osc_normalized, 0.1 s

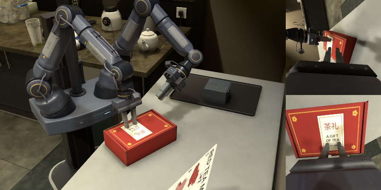R 451 28 86, 17 1 -99, 4 -100 0, 28. L 435 192 147, 4 -85 -53, -2 53 -85, 14. Base. Camera 1287 -464 796, -71 48 -51, 57 82 -3

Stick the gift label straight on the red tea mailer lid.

[-0.003, -0.026, 0.101, 0.000, 0.000, 0.000, 0.49, 0.001, 0.048, 0.060, 0.000, 0.000, 0.000, 0.75, 0.000, 0.000, 0.000]
